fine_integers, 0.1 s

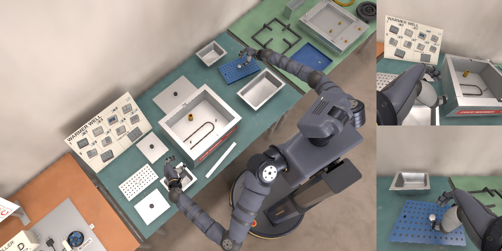R 747 -202 102, 15 41 -90, 94 -34 0, 46, tips 15 16 124, 24 77 125, 7 77 125, -10 40 66, -22 39 60. L 360 471 212, 33 -69 -64, -91 -42 0, 44, tips 15 -17 124, 23 -76 125, 6 -77 125, -10 -41 66, -21 -39 60. Base. Camera -76 589 1737, 35 -16 -92, -51 -86 -5
74651,-20157,10183,-23163,-16310,-5303,4580,1488,1641,12432,2354,7693,12545,655,7748,12530,-1000,4029,6631,-2175,3883,5969,35956,47139,21242,21101,-13433,9842,4383,1529,-1728,12399,2316,-7569,12487,640,-7651,12487,-986,-4059,6614,-2104,-3898,5953,0,0,0

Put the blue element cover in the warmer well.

74681,-20078,9694,-23167,-16308,-5294,4556,1509,1674,12444,2364,7746,12542,677,7763,12541,-1004,4064,6616,-2152,3886,5979,35970,47162,21189,21104,-13427,9839,4385,1544,-1732,12400,2308,-7496,12477,651,-7720,12469,-989,-4059,6629,-2158,-3899,5961,0,2,0
